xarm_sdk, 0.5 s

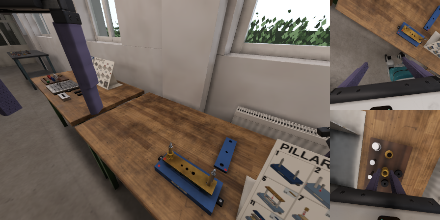R 392 -591 66, 0 0 -100, 81 -59 0, 34. L 328 178 429, 0 0 -100, 0 -100 0, 128. Base. Camera 159 -2 529, 84 -2 -55, -2 -100 0
right.set_servo_cartesian([391.7, -591.0, 65.8, 179.9, 0.0, 53.9])
right.set_gripper_position(228)
left.set_servo_cartesian([327.6, 178.2, 429.0, 180.0, 0.0, 0.0])
left.set_gripper_position(850)
base.move(0.0, 0.0, 0.0)

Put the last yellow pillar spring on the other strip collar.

right.set_servo_cartesian([391.5, -591.1, 55.3, 179.9, 0.0, 53.9])
right.set_gripper_position(3)
base.move(-0.3, 0.0, 0.0)
